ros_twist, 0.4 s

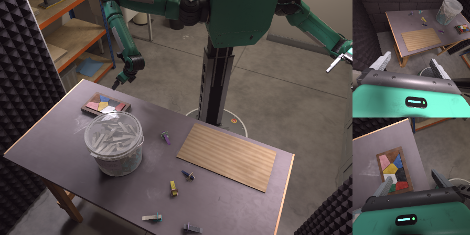R 188 -629 164, -37 -43 -82, -75 66 -1, 110. L 556 316 386, 34 -70 -63, -88 -47 5, 110. Base. Camera 1322 -503 1149, -65 10 -76, 15 99 0

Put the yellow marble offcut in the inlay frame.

right_twist: {linear: {x: -0.026, y: 0.076, z: 0.001}, angular: {x: 0.00, y: 0.00, z: 0.00}}
right_gripper: {position: 0.110}
left_twist: {linear: {x: 0.000, y: 0.000, z: 0.000}, angular: {x: 0.00, y: 0.00, z: 0.00}}
left_gripper: {position: 0.110}
cmd_vel: {linear: {x: 0.000, y: 0.000}, angular: {z: 0.000}}
